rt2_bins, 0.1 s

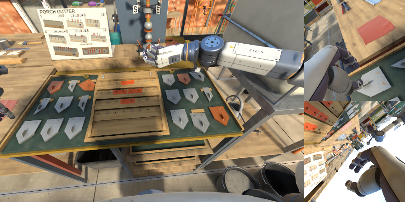R 603 -38 318, 80 60 5, -55 76 -34, 26, tips 15 26 125, 24 67 125, 6 67 125, -10 40 66, -21 39 60. L 445 556 148, 14 6 -99, -1 -100 -6, 26, tips 15 -26 124, 24 -68 125, 7 -68 125, -10 -40 66, -21 -39 59. Base. Camera 127 -6 558, 65 -5 -76, -8 -100 0

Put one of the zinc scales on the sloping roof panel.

0 108 133 106 103 125 155 186 128 128 128 128 128 128 128 128 128 128 128 128 128 128 128 128 128 128 128 128 128 186 128 128 128 128 128 128 128 128 128 128 128 128 128 128 128 128 128 128
